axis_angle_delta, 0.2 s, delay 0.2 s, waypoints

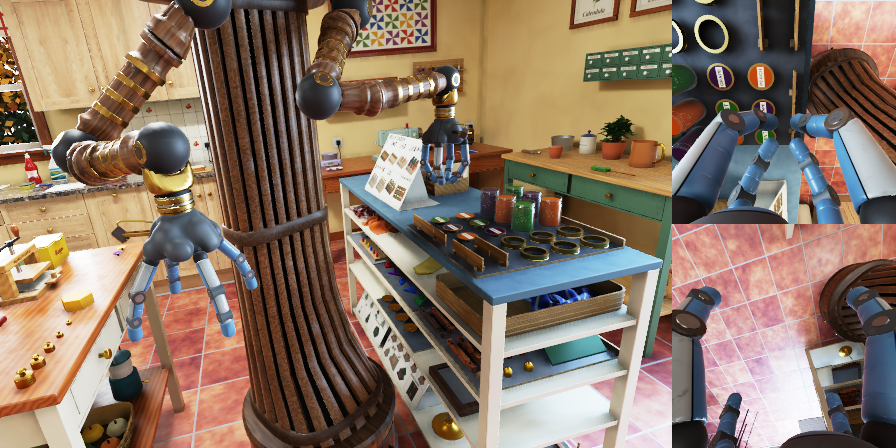R 376 -508 154, 0 0 -100, 0 100 0, 195, tips 0 -110 179, 109 0 179, 0 109 179, -109 0 179. L 361 313 212, 0 0 -100, 28 -96 0, 30, tips 0 25 179, 25 0 178, 0 -25 179, -25 0 178. Base. Camera 1030 -733 505, -71 62 -33, 68 73 -9

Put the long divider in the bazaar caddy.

right position: 0.0 0.0 0.0; rotation: -0.56 -0.83 -0.02 0.1; middle: 0.0 0.0 0.0
left position: -2.6 -1.4 -8.9; rotation: 0.16 -0.12 -0.98 0.9; thumb: 0.0 0.1 0.0; index: 0.0 0.0 0.1; middle: 0.0 0.0 0.1; ring: 0.0 0.0 0.1
base: 0.0 0.0 0.0
